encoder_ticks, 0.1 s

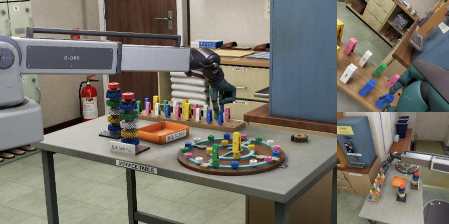R joints 4 83 239 17 -49 -28, 863 -4 73, 0 0 -100, 96 29 0, 6, tips 15 30 122, 15 66 123, 6 36 86, -8 31 78, -19 32 70. Torso joints 666. Base. Camera -477 -1365 542, 61 75 -24, 77 -63 -3
2095,2988,239,2239,1494,1725,6,15,30,122,15,66,123,6,36,86,-8,31,78,-19,32,70,666,0,0,2048

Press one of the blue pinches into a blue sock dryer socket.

2096,2976,241,2242,1506,1720,1,15,34,122,16,61,122,6,37,86,-8,31,77,-18,33,71,666,0,0,2048
